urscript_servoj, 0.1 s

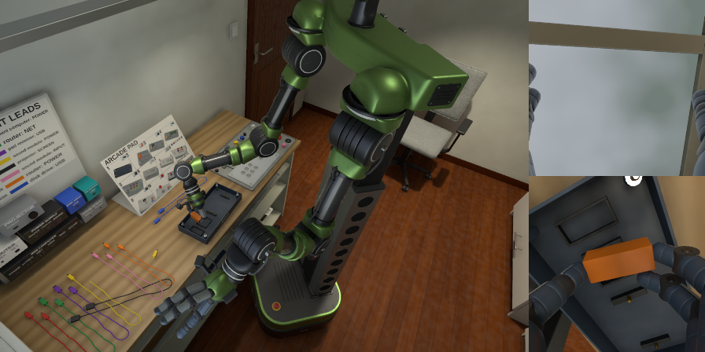R joints -6 13 71 36 -99 69, 502 -111 70, 1 -1 -100, 48 -88 1, 45, tips 0 -32 145, 12 36 147, -12 24 145. L joints 29 8 132 0 -98 0, 565 487 505, 87 48 -13, -11 -6 -99, 126, tips 0 75 145, 12 -74 147, -12 -74 147. Torso joints 765. Base. Camera 484 739 1184, -21 -66 -72, -97 23 7
servoj([-0.1100, 0.2188, 1.2456, 0.6344, -1.7242, 1.1974]) # right
rq_move(165) # right
set_thumb([0.000, -0.032, 0.145]) # right
set_index([0.012, 0.036, 0.147]) # right
set_middle([-0.012, 0.024, 0.145]) # right
servoj([0.5047, 0.1481, 2.3123, 0.0011, -1.7116, -0.0036]) # left
rq_move(0) # left
set_thumb([0.000, 0.075, 0.145]) # left
set_index([0.012, -0.074, 0.147]) # left
set_middle([-0.012, -0.074, 0.147]) # left
set_torso([0.765])
set_base([0.000, 0.000, 0.0000])

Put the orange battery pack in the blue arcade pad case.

servoj([-0.1854, 0.3285, 1.0284, 0.5944, -1.7200, 1.0271]) # right
rq_move(196) # right
set_thumb([0.000, -0.025, 0.144]) # right
set_index([0.012, 0.024, 0.145]) # right
set_middle([-0.012, 0.025, 0.145]) # right
servoj([0.5056, 0.1471, 2.3144, 0.0029, -1.7121, -0.0042]) # left
